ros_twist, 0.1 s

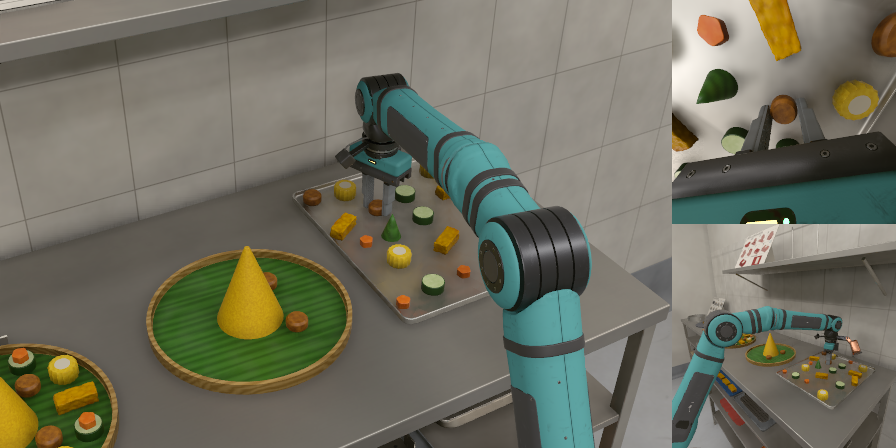R 893 -57 22, 0 0 -100, 87 50 0, 33. Base. Camera -423 566 1023, 75 -31 -58, -37 -93 2

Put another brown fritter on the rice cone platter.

twist: {linear: {x: -0.004, y: 0.005, z: 0.091}, angular: {x: -0.04, y: -0.02, z: 0.09}}
gripper: {position: 0.032}
cmd_vel: {linear: {x: 0.000, y: 0.000}, angular: {z: 0.00}}
